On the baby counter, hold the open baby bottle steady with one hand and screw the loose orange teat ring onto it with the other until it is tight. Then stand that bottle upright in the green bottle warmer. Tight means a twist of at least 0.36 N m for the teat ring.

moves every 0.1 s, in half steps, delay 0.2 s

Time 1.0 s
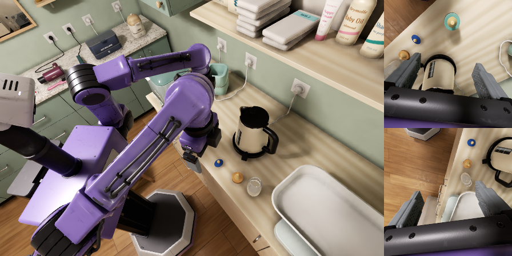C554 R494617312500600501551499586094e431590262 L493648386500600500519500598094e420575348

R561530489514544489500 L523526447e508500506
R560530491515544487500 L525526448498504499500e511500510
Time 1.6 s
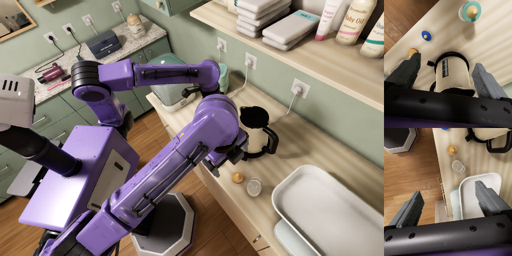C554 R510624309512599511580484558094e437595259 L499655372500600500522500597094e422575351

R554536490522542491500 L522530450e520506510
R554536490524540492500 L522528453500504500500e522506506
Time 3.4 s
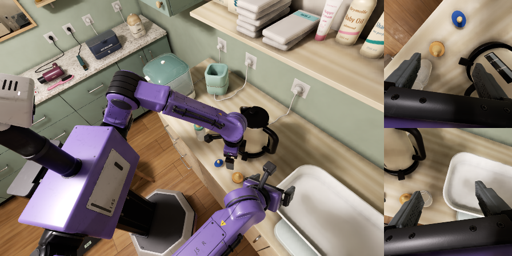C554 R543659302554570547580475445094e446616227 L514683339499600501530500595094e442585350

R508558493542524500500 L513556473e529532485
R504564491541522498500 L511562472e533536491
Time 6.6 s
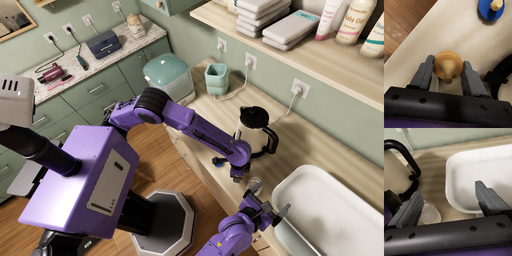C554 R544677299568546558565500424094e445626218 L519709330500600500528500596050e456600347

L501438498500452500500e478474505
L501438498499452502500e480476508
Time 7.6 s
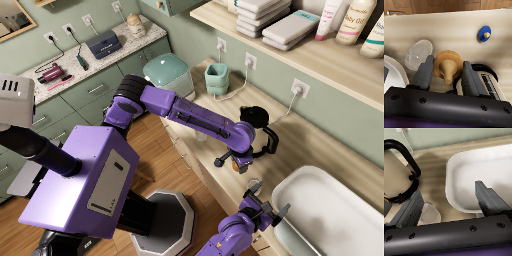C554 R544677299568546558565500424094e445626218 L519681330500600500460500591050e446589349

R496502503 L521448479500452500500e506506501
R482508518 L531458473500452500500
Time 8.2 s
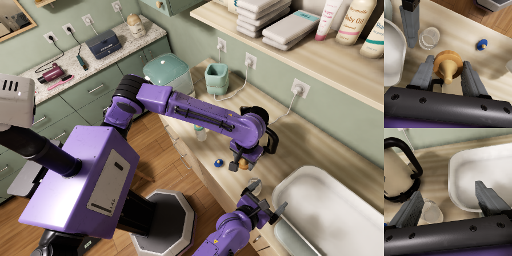C554 R542678302567546558565500424094e445628217 L524667325500600500425500566050e446589348

R455514552 L543496461500456500500
R470510534 L531500473500468500500
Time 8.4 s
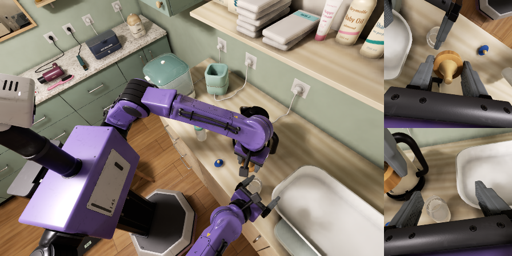C554 R537680308567546558565500424094e445633216 L528666322500600500416499555050e450593347

hold
hold
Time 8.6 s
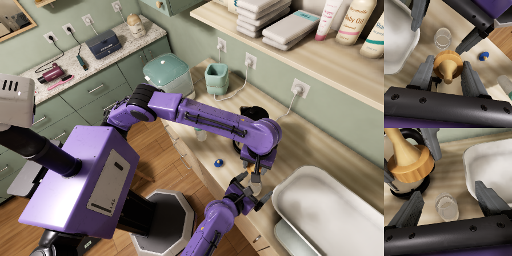C554 R533682312568546558565500424094e446637216 L532665318499600500410499543050e454598346

hold
hold
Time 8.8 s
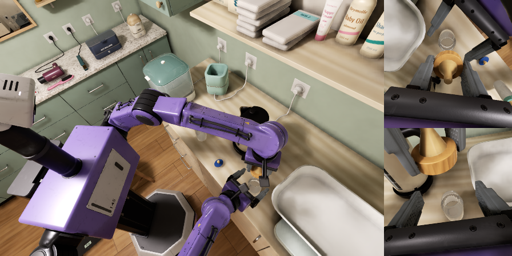C554 R532682314568546558565500424094e446638216 L534666316499600500407499537050e456601345

hold
hold
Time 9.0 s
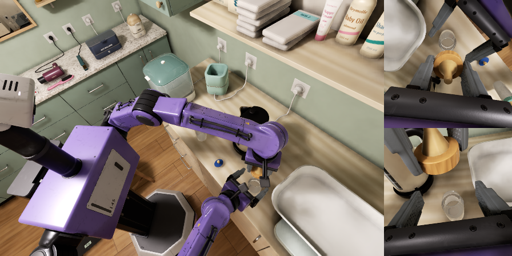C554 R531682315568546558565500424094e446639216 L533666316499600500407499536050e456601345

R508528506511500487478
R515552514520500476500
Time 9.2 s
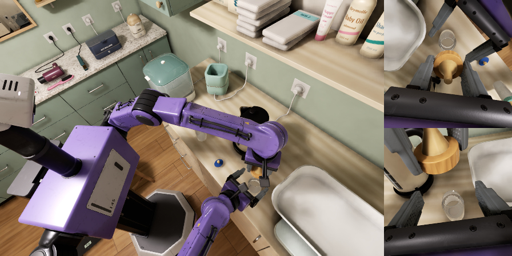C554 R531682315568546558565500424094e446639216 L533666316499600500407499536050e456601345

R521576517529500467500
R523576513529500467500
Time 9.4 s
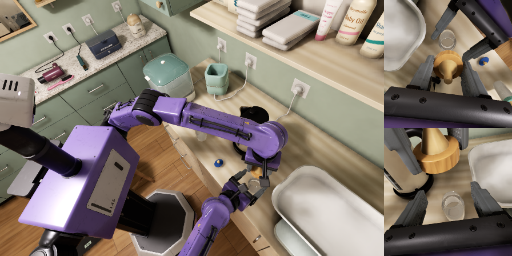C554 R532684315569542559565500424072e446640216 L533665316499600500407499536050e456601345

R517572506521500475500
R512560503512502484500
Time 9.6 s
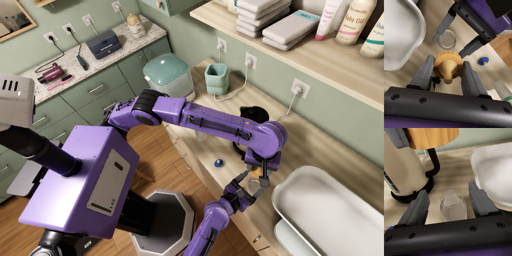C554 R534690317572530563566500425072e445656217 L533665316499600500407499536050e455601345

R505538503506502492500
hold
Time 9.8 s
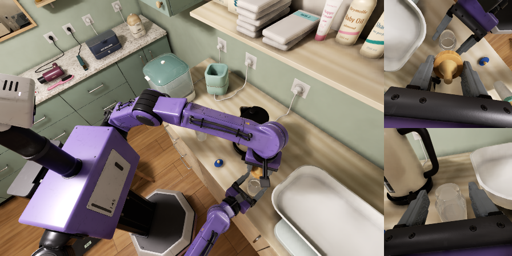C554 R536697318574521564566500425072e441671220 L534666316499600500407499536050e456601345

hold
hold
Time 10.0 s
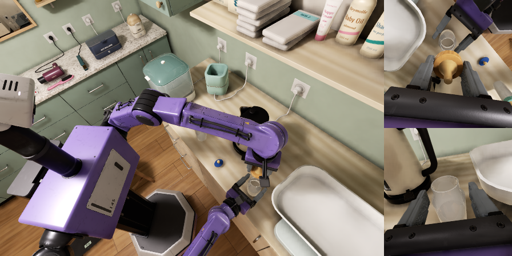C554 R536700318575518564565500424072e438678222 L533666316499600500407499536050e456601345

R500500500501500498476 L501526498
L501552498
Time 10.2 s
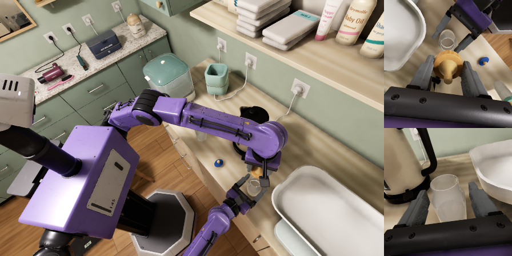C554 R536700318575518564565500424072e437679223 L533666316499600500407499536050e456601345

R500500500500500500500 L501578498e513516504
L503584499e515520505
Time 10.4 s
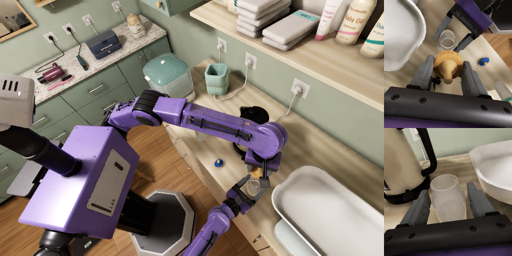C554 R536700318575517564565500424055e437680223 L533667316499600500407499536050e456601345

L500580500
L500566500
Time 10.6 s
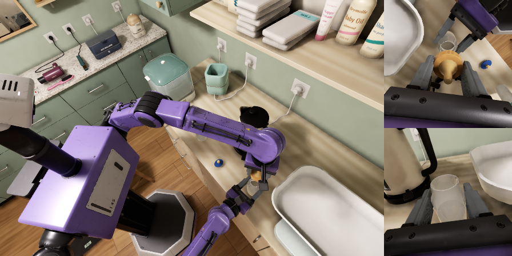C554 R536700318575517564565500424055e437680223 L534673316499600500407499536050e457602344

R500500500500500500490 L498542499
hold
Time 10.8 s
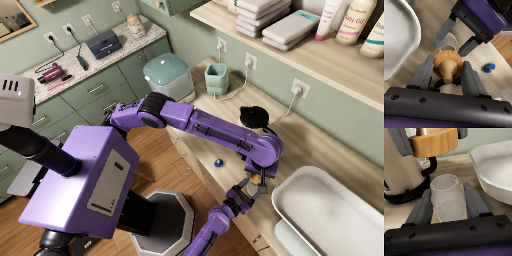C554 R536700318575518564565500424056e437679223 L534682316499600500407499536050e458604345

hold
hold
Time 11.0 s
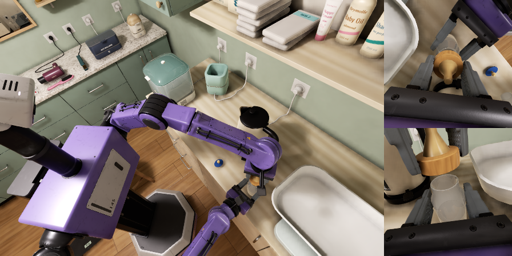C554 R536700318575517564565500424055e437680223 L534685316499600500407499536050e459606345

hold
hold
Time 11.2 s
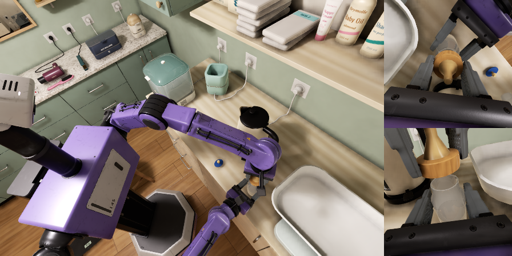C554 R536700318575517564565500424055e437680223 L534685316499600500407499536050e459606344

hold
L500502500
L501506498
L501512498
L501514498
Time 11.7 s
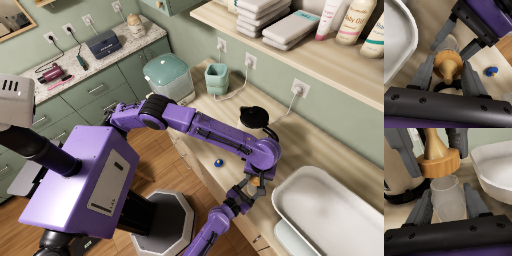C554 R536700318575517564565500424055e437680223 L534685316499600500407499536050e459606344

L500514500
L500512500
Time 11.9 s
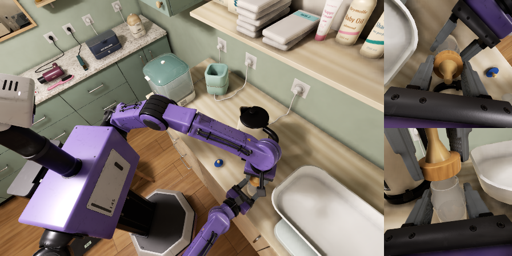C554 R536700318575517564565500424055e437680223 L534687316499600500407499536050e459606344

L500512500
L500514500
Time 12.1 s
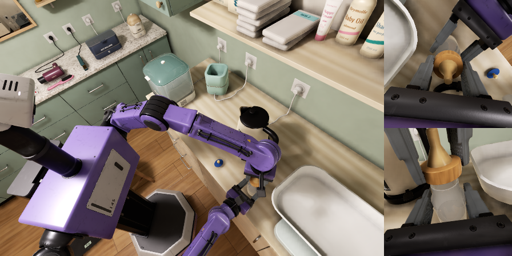C554 R536700318575517564565500424055e437680223 L534688316499600500407499536050e459607344

L500514500
L500514500
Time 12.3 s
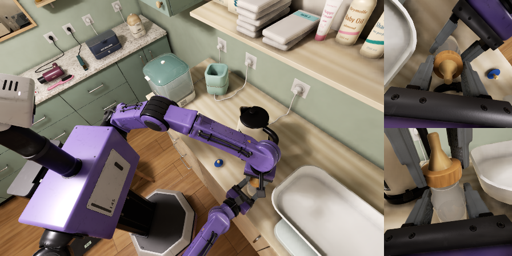C554 R536700318575517564565500424055e437680223 L534689316499600500407499536050e460607344

L498514499
L498514499
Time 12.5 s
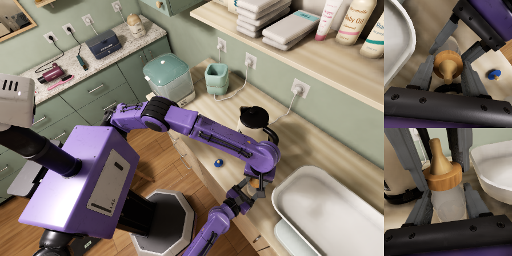C554 R536700318575517564565500424055e437680223 L534690316499600500407499536050e460608344

L500514500
L500512500
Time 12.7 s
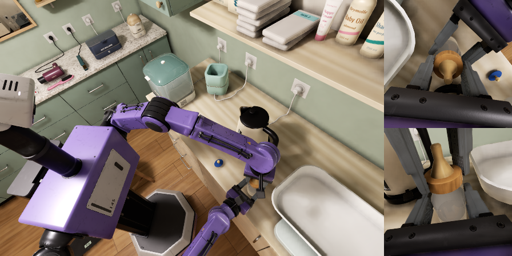C554 R536700318575517564565500424055e437680223 L534691316499600500407499536050e460608344

L500512500
L500510500
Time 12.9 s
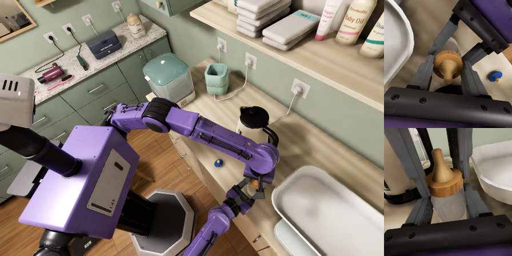C554 R536700318575517564565500424055e437680223 L534693316499600500407499536050e460609344

hold
L500500500
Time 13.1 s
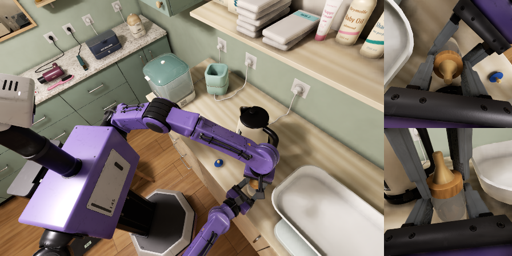C554 R536700318575517564565500424055e437680223 L534693316500600500407499536050e460609344

L500500500500500500500
hold
